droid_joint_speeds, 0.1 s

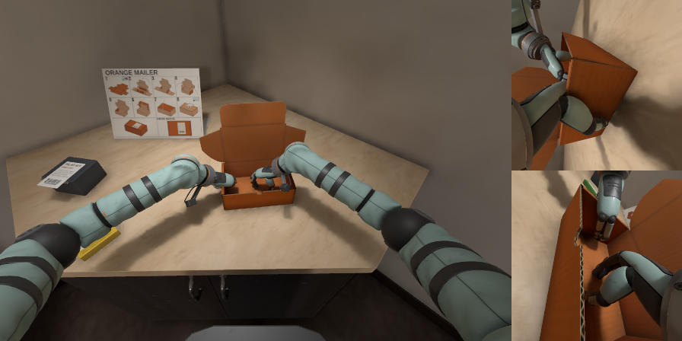R joints 57 25 -47 71 85 -69 0, 551 -26 15, 0 0 -100, 48 88 0, 35, tips 13 18 104, 18 64 105, 3 66 105. L joints 49 40 -50 89 75 -54 -28, 558 101 20, 48 8 -88, -16 99 0, 5, tips 10 -25 103, 15 -42 105, 4 -44 103. Torso joints 319. Base. Head 0 41. Camera 99 -2 543, 72 0 -70, 0 -100 0

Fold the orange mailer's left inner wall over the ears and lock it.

[0.00, 0.00, 0.00, 0.00, 0.00, 0.00, 0.00, 0.48, 0.000, 0.000, 0.000, 0.000, 0.000, 0.000, 0.000, 0.000, 0.000, 0.00, 0.00, 0.00, 0.00, 0.00, 0.00, 0.00, 1.00, -0.014, 0.027, 0.011, -0.001, -0.025, 0.019, 0.000, 0.000, 0.000, 0.000, 0.000, 0.000, 0.00, 0.00, 0.00]
